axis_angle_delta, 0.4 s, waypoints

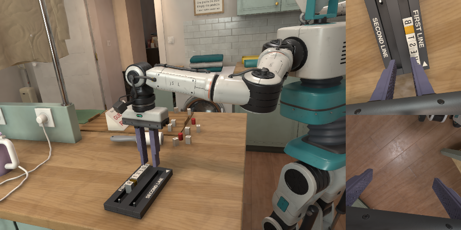R 374 -343 174, 0 0 -100, 0 100 0, 128. L 87 702 68, 0 1 -100, 82 58 0, 30. Base. Camera -518 904 433, 85 -41 -34, -46 -89 -8

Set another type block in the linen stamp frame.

right position: 0.0 0.0 0.0; rotation: 0.95 -0.32 -0.04 0.1
left position: 7.2 -13.1 -0.1; rotation: -0.06 0.00 -1.00 7.8
base: 0.0 0.0 0.0
